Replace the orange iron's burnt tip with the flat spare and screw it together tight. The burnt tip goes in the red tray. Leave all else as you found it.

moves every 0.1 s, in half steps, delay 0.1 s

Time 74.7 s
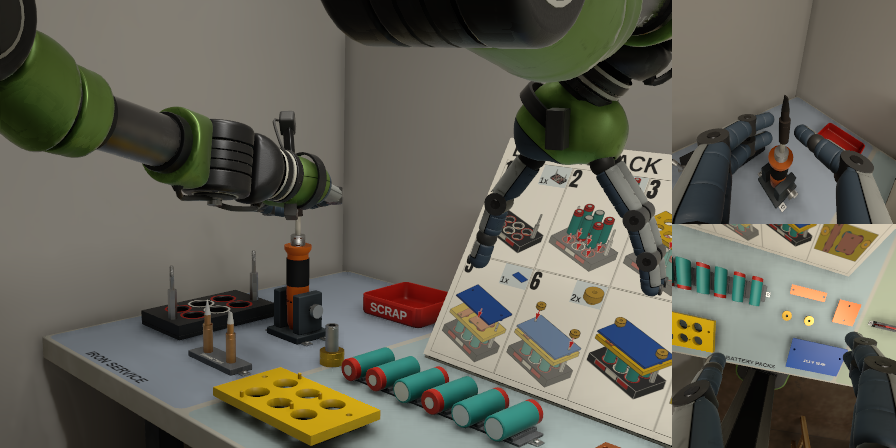C512 R544543432502600504587500451126t500425646i512574647m488574647e508486349 L483548531501535594600500499022t500520645i512481647m488480646e425493410

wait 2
Lt500498500i500503500m500502500
Lt500496500i500505500m500504500
Lt500496500i500505500
Lt500496500i500506500m500504500
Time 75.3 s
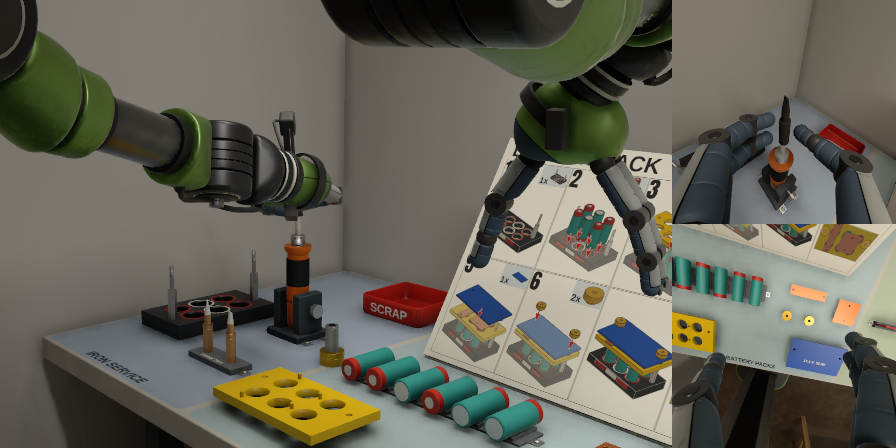C512 R544543432502600504587500451126t500425646i512574647m488574647e508486349 L483548531501534594600500499019t500519645i512483647m488482646e425493410

Lt500496500i500506500m500504500
Lt500496500i500506499m500504500
Lt500496500i500506499m500504500
Lt500501500i500501499m500504500
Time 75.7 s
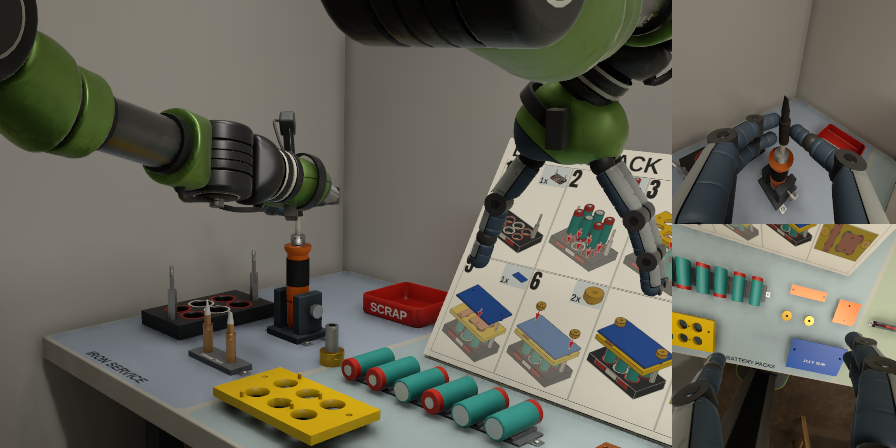C512 R544543432502600504587500451126t500425646i512574647m488574647e508486349 L483548531501534594600500499010t500514645i512488647m488486646e425493410

Lt500501500m500504501
Lm500504500
Lt500490496i500508497m500505497
Lt500478490i500517493m500514493
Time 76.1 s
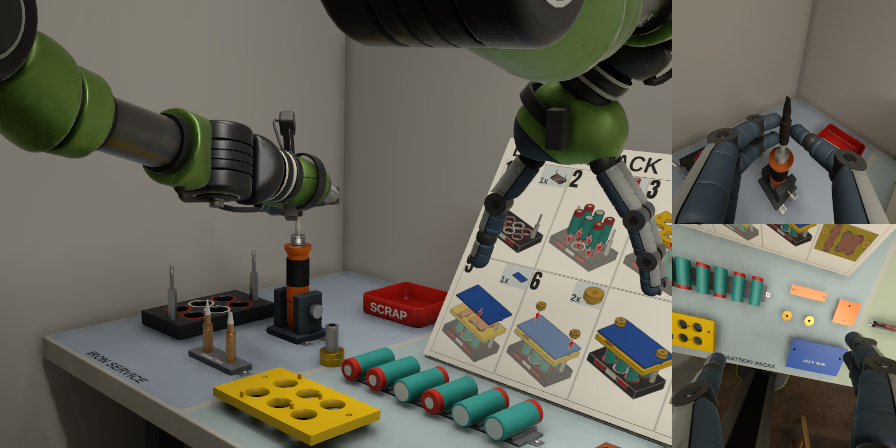C512 R544543432502600504587500451126t500425646i512574647m488574647e508486349 L483548531501534594600500499009t500515646i512489647m488489647e425493410

Lt500470482i500524488m500522488
L500496496t500471483i500523488m500522488
L497492495
L497488495t500474485m500523488
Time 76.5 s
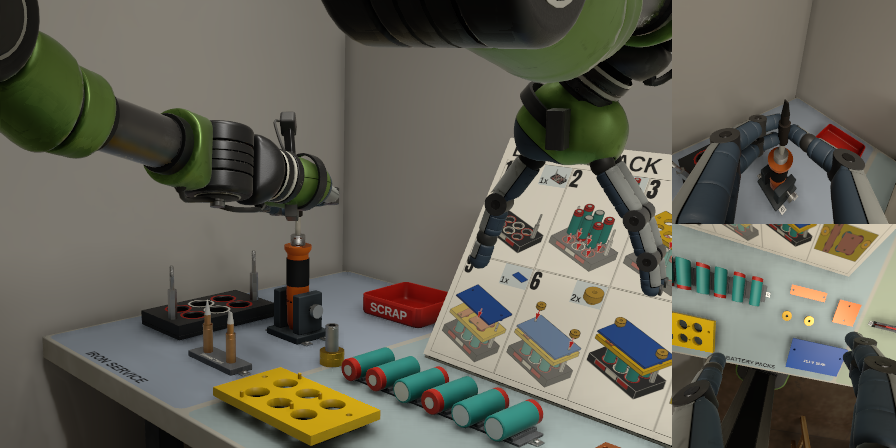C512 R544543432502600504587500451126t500425646i512574647m488574647e508486349 L483548531501534594600500499003t500511644i512492646m488490646e425493411

L497482495
L499480494
L499478494
hold
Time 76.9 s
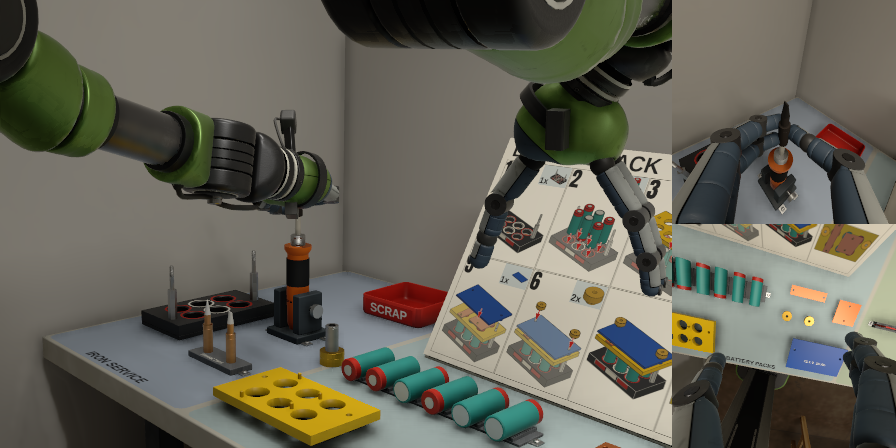C512 R544543432502600504587500451126t500425646i512574647m488574647e508486349 L483547532501535594600500499003t500511644i512492646m488490646e425493410

hold
hold
hold
Lt500483492i500512495m500515494
Lt500497499i500502499m500503499
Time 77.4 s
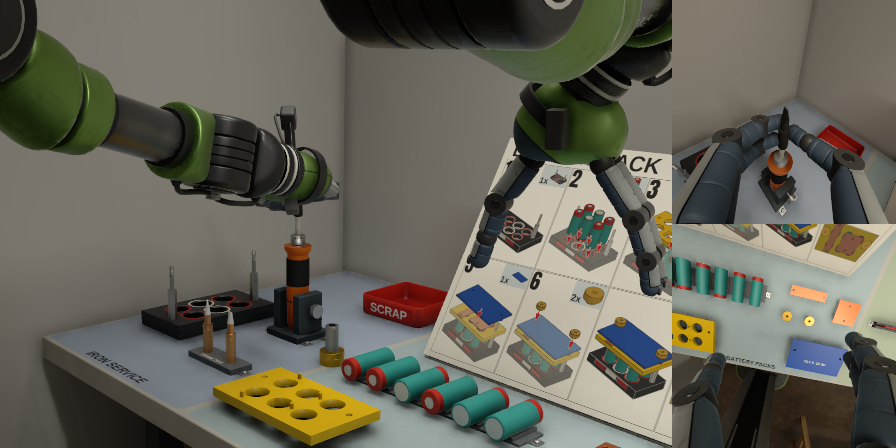C512 R544543432502600504587500451126t500425646i512574647m488574647e508486349 L483546532501535594600500499002t500511644i512494645m488490646e425493410

Lt500501500i500499500m500499500
L498488492t500502500i500498500m500498500
Lt500503499i500497499m500497499
Lt500505500i500492500m500494500
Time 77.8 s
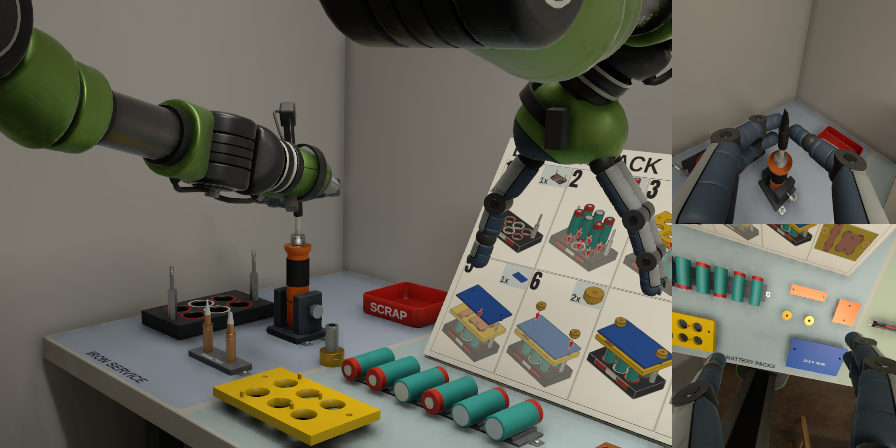C512 R544543432502600504587500451126t500425646i512574647m488574647e508486349 L483545531501534594600500499007t500514645i512491646m488488647e425493409

Lt500507500i500489500
Lt500506501i500491500
Lt500502501i500495500
Lm500499500
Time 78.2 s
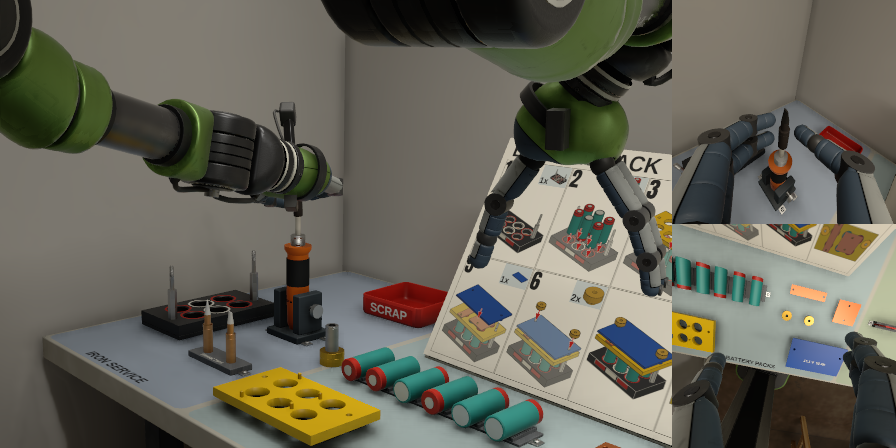C512 R544543432502600504587500451126t500425646i512574647m488574647e508486349 L483545531501534594600500499022t500520645i512482646m488482646e424493409

Lm500499500
hold
L499500498502502499500
L499502498506504499500
L498504496511508499500
L498508496519514498500
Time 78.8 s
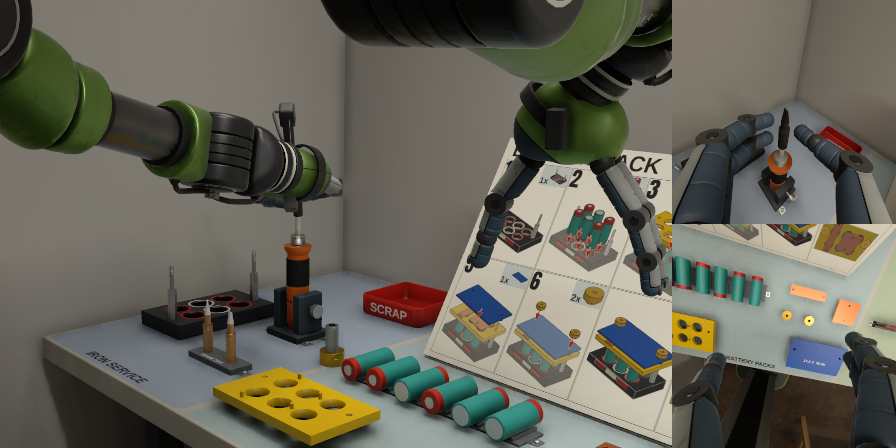C512 R544543432502600504587500451126t500425646i512574647m488574647e508486349 L483545531502533594600500498022t500520645i512481646m488481647e425493409

L496508497525520497500
L495510498531522496500
L495508498535524494500
L496510500535524494500
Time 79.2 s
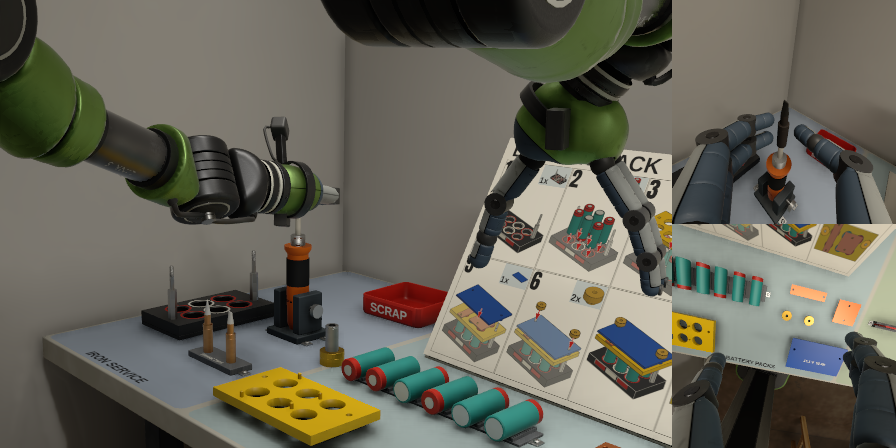C512 R544543432502600504587500451126t500425646i512574647m488574647e508486349 L483547531512522597599499488022t500520645i512481646m488481647e425493411

L495508498530522494500
L496506500522516496500
L496502497514510497500
hold
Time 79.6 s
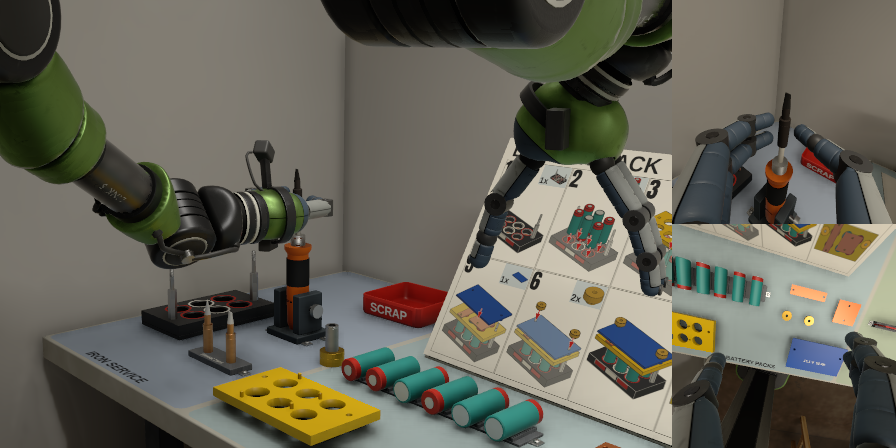C512 R544543432502600504587500451126t500425646i512574647m488574647e508486349 L483548531523505597597499477022t500520645i512481646m488481647e428493417

L498500496504504500500
L499500498503502501500
hold
hold
